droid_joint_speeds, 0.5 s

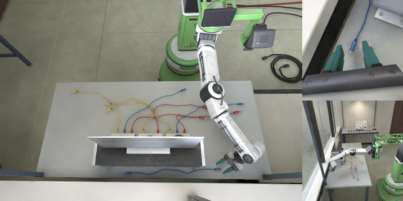R joints 8 94 -107 42 -110 82 95, 1035 59 47, 31 -48 -82, -84 -54 0, 45. Torso joints 294. Base. Camera 1107 -286 1181, -39 -4 -92, 0 100 -4

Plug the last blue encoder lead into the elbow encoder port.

[-0.02, -0.10, -0.02, -0.15, -0.03, -0.11, -0.07, 0.52, 0.000, 0.000, 0.000, 0.000]
